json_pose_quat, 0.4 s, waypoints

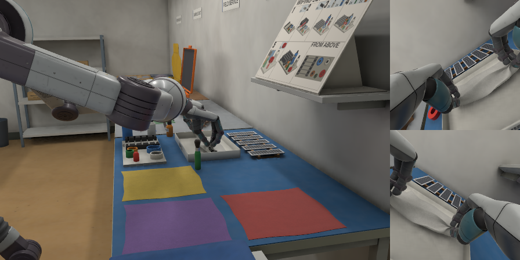R 791 224 55, 18 1 -98, 98 4 18, 0, tips 22 47 152, 30 67 154, 6 69 153. L 774 421 62, 18 1 -98, -98 -3 -18, 0, tips 21 -47 153, 30 -65 155, 5 -62 153. Base. Camera 512 -1118 455, 16 96 -25, 99 -17 -2
{"right": {"position": [0.791, 0.224, 0.055], "rotation": [0.061, 0.689, 0.719, 0.066], "gripper": 0.000, "thumb": [0.022, 0.047, 0.152], "index": [0.030, 0.067, 0.154], "middle": [0.006, 0.069, 0.153]}, "left": {"position": [0.774, 0.421, 0.062], "rotation": [0.064, -0.715, 0.693, -0.063], "gripper": 0.000, "thumb": [0.021, -0.047, 0.153], "index": [0.030, -0.065, 0.155], "middle": [0.005, -0.062, 0.153]}, "base": [0.000, 0.000, 0.000]}

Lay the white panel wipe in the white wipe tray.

{"right": {"position": [0.770, 0.222, 0.040], "rotation": [0.066, 0.689, 0.718, 0.072], "thumb": [0.023, 0.050, 0.151], "index": [0.030, 0.064, 0.153], "middle": [0.006, 0.068, 0.153]}, "left": {"position": [0.753, 0.421, 0.043], "rotation": [0.069, -0.715, 0.693, -0.068], "thumb": [0.022, -0.053, 0.151], "index": [0.029, -0.060, 0.152], "middle": [0.006, -0.061, 0.153]}}
